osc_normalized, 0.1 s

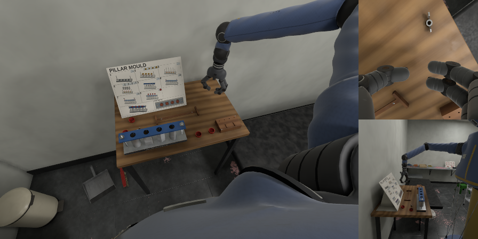R 732 -515 82, 0 1 -100, -73 -68 0, 28, tips 0 -26 159, 15 25 160, -15 24 160. Head -22 53. Camera 125 -37 782, 55 -22 -81, -38 -92 0

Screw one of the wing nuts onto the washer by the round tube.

[0.072, -0.115, -0.037, -0.006, -0.002, 0.091, 0.63, 0.000, 0.000, 0.000, 0.000, 0.000, 0.000, 0.000, 0.000, 0.000, 0.000, 0.000]
